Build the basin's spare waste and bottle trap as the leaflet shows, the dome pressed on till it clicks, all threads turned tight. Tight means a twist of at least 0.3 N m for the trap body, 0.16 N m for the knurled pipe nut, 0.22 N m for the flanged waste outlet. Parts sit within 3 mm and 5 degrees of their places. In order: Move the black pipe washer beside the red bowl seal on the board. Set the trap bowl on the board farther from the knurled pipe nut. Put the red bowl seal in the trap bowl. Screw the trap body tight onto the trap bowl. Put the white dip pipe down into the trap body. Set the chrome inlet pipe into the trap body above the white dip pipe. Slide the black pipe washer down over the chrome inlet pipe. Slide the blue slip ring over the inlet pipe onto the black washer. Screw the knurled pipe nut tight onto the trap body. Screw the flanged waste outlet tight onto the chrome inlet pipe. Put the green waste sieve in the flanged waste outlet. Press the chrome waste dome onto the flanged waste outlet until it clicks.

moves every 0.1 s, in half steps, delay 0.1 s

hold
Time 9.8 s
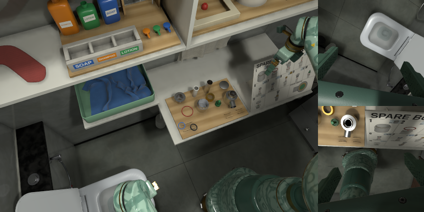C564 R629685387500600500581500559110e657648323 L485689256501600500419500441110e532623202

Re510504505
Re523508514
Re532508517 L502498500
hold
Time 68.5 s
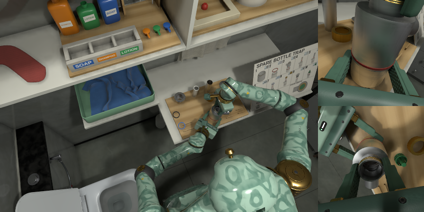C564 R576740361500600500478500597039e645696342 L577761362557525578581500441062e484741282

R500500500500544500500
R500500500500536502500
hold
hold
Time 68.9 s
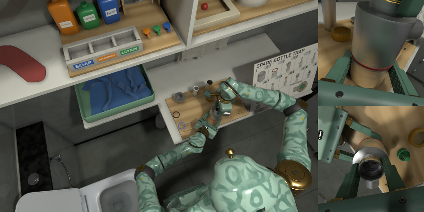C564 R576740361499600500497500600039e645697342 L577761362558525578580500441061e484741282

R500500500500504500514
hold
hold
hold
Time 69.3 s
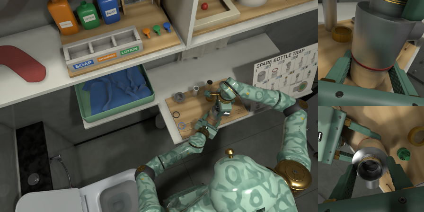C564 R576740361500600500498500600053e644698342 L577761362556524579581500442061e484742281

R498494500
R498470502
R495448508
R479450530
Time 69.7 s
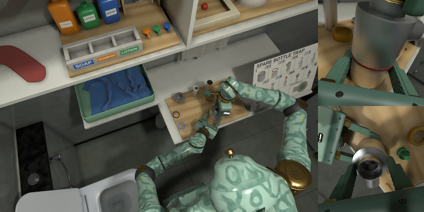C564 R576736362499600500498500600053e644694343 L577761362556524579581500442061e484742281

R462468555500500500491
R453498570
R453522574
R453534574502502500500
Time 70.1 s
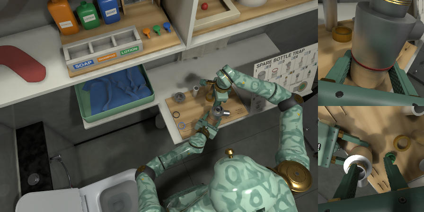C564 R568732374499600499498501600044e631692347 L577761362556524579581500442061e484742281

R451536574
R451534574
R455532570
R462526559
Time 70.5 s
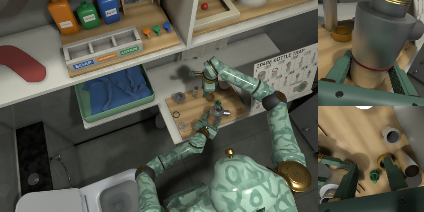C564 R558739390500600499499501600044e615693350 L577761362556524579581500442061e484742281

R471520545
R484512525
hold
hold
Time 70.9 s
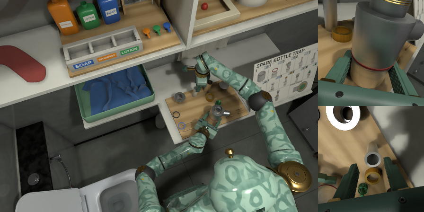C564 R552743397499600499499501600044e607693350 L577761362556524579581500442061e484742281

hold
R500500500
R500502500500500498500
R500510500
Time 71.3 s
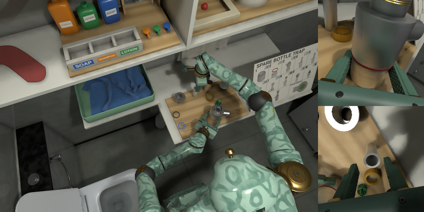C564 R553743397499600500499500600044e606693349 L577761362556524579581500442061e484742281

R500520500
R500524500
R500520500
R500510500
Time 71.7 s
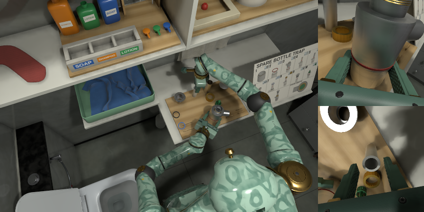C564 R552747398500600500499500600044e606695349 L577761362556524579581500442061e484742281

hold
hold
R500498498500500500482
hold
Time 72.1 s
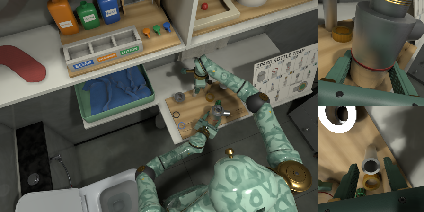C564 R552748398500600500499500600043e606696349 L577761362556524579581500442061e484742281

hold
hold
R500494500500500500494
R500470500
R501446494
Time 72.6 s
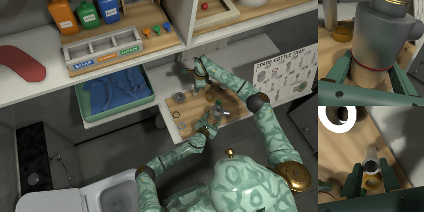C564 R552747398500600500499500600031e606694349 L577761362556524579581500442061e484742281

R511432473
R521430452
R528430438
R529432432
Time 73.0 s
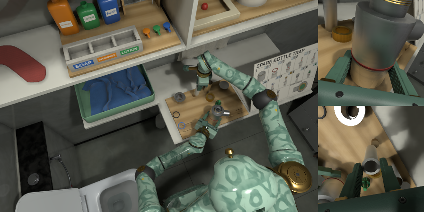C564 R555733391500600501499499600031e616688350 L577761362556524579581500442061e484742281

R529434431
R529434429
R529434429
R533436431
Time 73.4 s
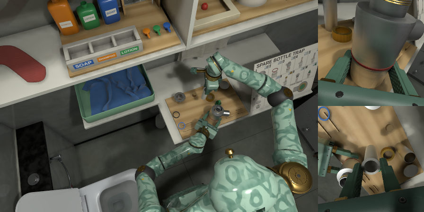C564 R561719377500600501499499600031e627681349 L577761362556524579581500442061e484742281

R543452434
R552472441
R555492455
R549506471
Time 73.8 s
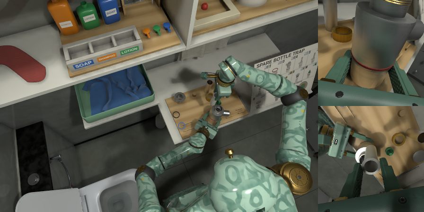C564 R571711364500600501499499600031e638679345 L577761362556524579581500442061e484742281

R530508485
hold
hold
hold
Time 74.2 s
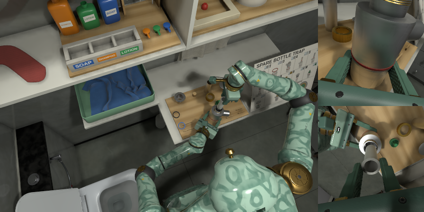C564 R576712361500600500499500600031e642680344 L577761362556524579581500442061e484742281

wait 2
R500500498
hold
R500500500
R500500500
hold
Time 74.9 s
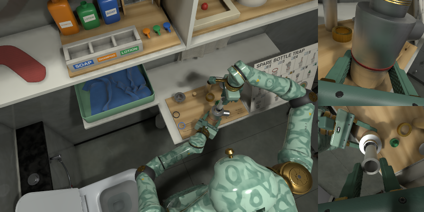C564 R576712361500600500499500600031e642680344 L577761362556524579581500442061e484742281

hold
R500506496
R501514494500500498500
R500518496
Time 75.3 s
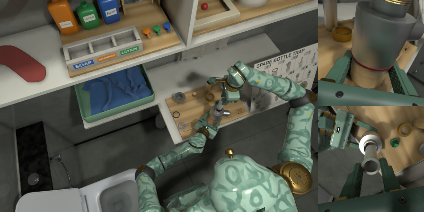C564 R576714361501600500499500600031e642681344 L577761362556524579581500442061e484742281

R498520498
R500528498
R500534498
R500542498
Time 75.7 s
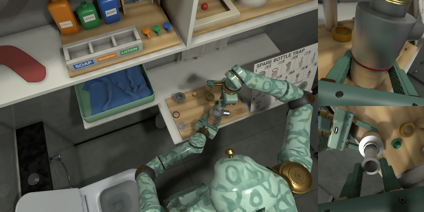C564 R576720361501600500499500600031e643685344 L577761362556524579581500442061e484742281

R500548498
R500550498
R500546500
R500538500
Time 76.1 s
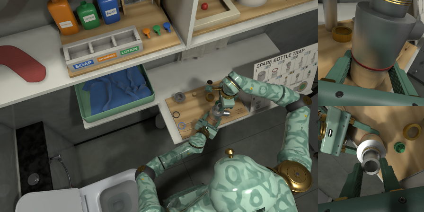C564 R576730361501600500499500600031e643691343 L577761362556524579581500442061e484742281

R500530498
R500516498
hold
hold
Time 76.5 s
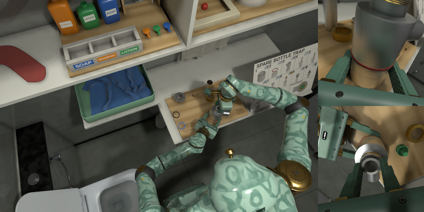C564 R576735361501600500499500600031e644693343 L577761362556524579581500442061e484742281

R500498498
R500498498500500500513
hold
hold
hold
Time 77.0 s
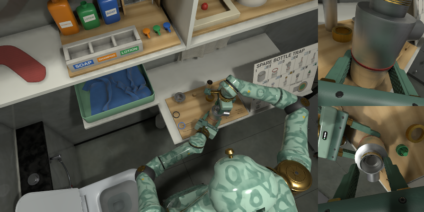C564 R576735361501600500499500600044e644693343 L577761362556524579581500442061e484742281

R500498502
R498488522
R495478548
R491480575
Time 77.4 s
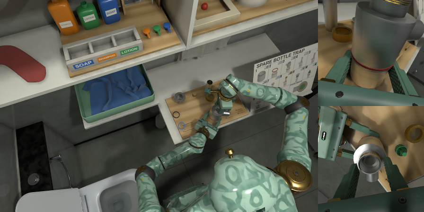C564 R576733364501600500499500600044e642691344 L577761362556524579581500442061e484742281

R489486595
R487492607502500502500
R487496607
R490512603
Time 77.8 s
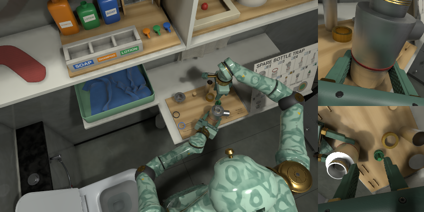C564 R573731385500600499499501600044e631687348 L577761362556524579581500442061e484742281

R491528594
R493540574
R495542550
R497528526
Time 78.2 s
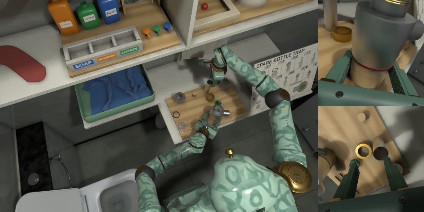C564 R572737402500600499499501600044e619689350 L577761362556524579581500442061e484742281

hold
hold
hold
R500520500
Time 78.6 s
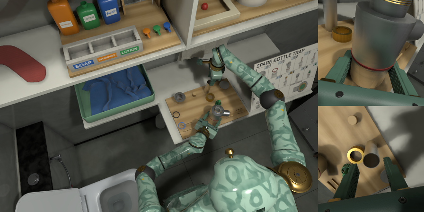C564 R571739405500600500499500600044e618689350 L577761362556524579581500442061e484742281

R500540500
R500548498502500500500
R500548498
R500540498
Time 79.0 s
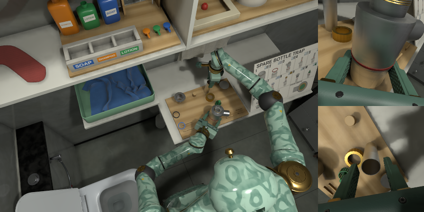C564 R571748405500600501499499600044e618695349 L577761362556524579581500442061e484742281

R498530500
R500516500
hold
R500498498
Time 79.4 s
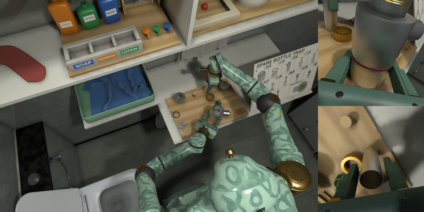C564 R571753405500600501499499600044e618697349 L577761362556524579581500442061e484742281

R500498498500500500460
R500498498500500500460
R500498498500500500469
hold
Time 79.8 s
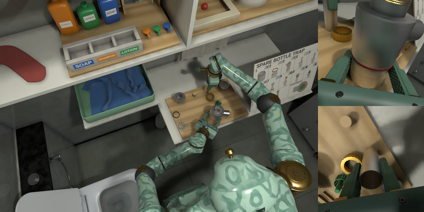C564 R571753405500600501499499600031e618697349 L577761362556524579581500442061e484742281

R500494498
R500470498
R501444494
R503430474
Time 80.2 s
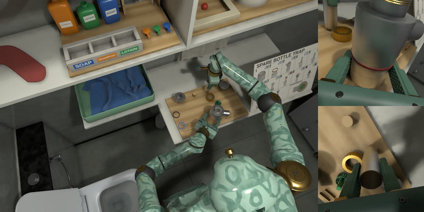C564 R571748404500600501499499600031e619694349 L577761362556524579581500442061e484742281

R505428450
R508430437
R509432429
R507432426
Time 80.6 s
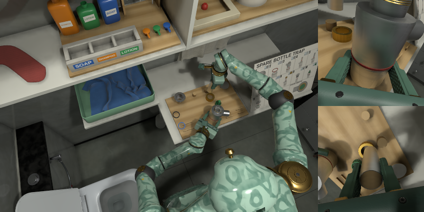C564 R573733392500600502499498600031e629688348 L577761362556524579581500442061e484742281

R507432426
R507434426e533478491
R509438425
R510454421
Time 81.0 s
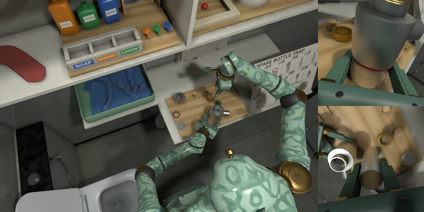C564 R574719377500600501499499600031e637683346 L577761362556525579581500442061e484742282

R508472418
R507494426
R506508442
R503510468
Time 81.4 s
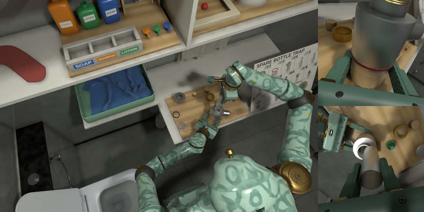C564 R576717362500600501499499600031e642683344 L577761362556524579581500442061e484742281

R501504488
hold
hold
R498506498
R498514498
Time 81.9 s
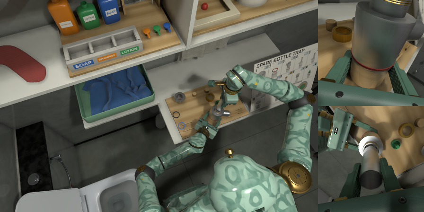C564 R576718361500600501499499600031e643684344 L577761362556524579581500442061e484742281

R500518498
R500520500
R500524498
R500526498
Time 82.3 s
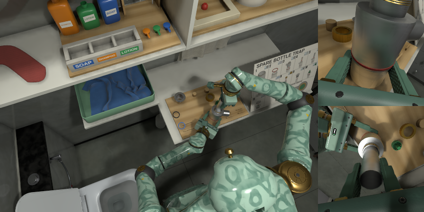C564 R576722361500600500499500600031e643687344 L577761362556524579581500442061e484742281

R500516498
hold
hold
R500500500500500500513
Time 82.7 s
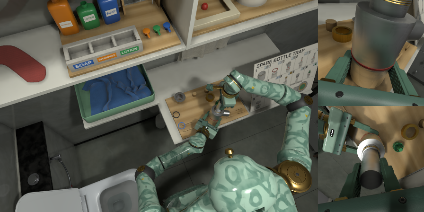C564 R576725361500600501499499600031e643688344 L577761362556524579581500442061e484742281

hold
hold
hold
R500482498
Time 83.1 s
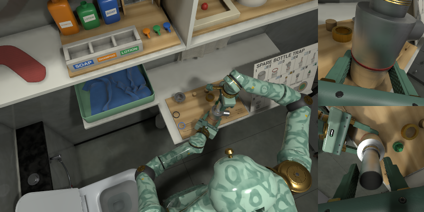C564 R576725361500600501499499600044e643688344 L577761362556524579581500442061e484742281

R500454498
R492430499
R480416500
R460444502e459452512
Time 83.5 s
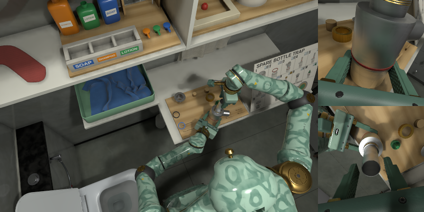C564 R574712361500600501499499600044e640680345 L577761362556524579581500442061e484742281

R437500506e446486517
R423546508500502500508
R423568508
R425574507
